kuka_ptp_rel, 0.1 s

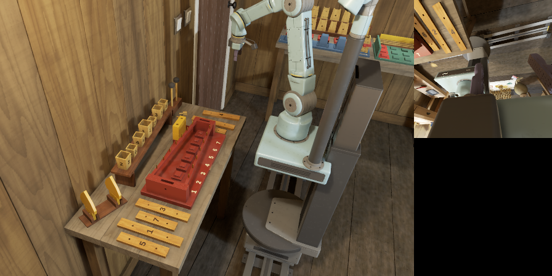R joints 33 12 3 112 -19 66 -47, 416 -204 275, 0 0 -100, 0 -100 0, 72. Torso joints 517. Base. Camera 61 1316 979, 24 -75 -62, -94 -34 5

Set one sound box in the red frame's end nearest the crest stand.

PTP_REL {A1 -0.01, A2 -0.11, A3 0.01, A4 0.10, A5 0.00, A6 -0.03, A7 0.03}
SET_base({forward -1.1, left 23.7, turn_left 0.00})
